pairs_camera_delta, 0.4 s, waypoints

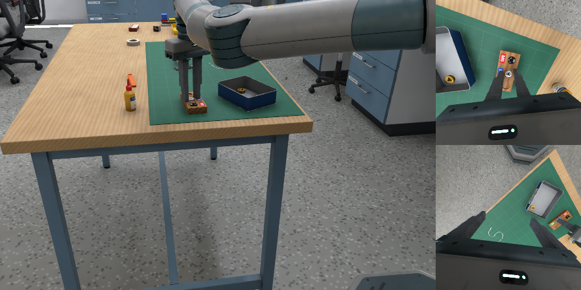R 156 -402 1246, -1 87 49, -63 37 -68, 128. L -77 -142 1149, -1 87 48, -81 28 -52, 28. Camera 469, 1 -87 -49

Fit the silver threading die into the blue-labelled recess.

R: position x=+0 y=+0 z=+0 rotation rx=+0.0 ry=+0.0 rz=+0.1 | L: position x=+0 y=-9 z=-5 rotation rx=-0.1 ry=+0.0 rz=+0.0
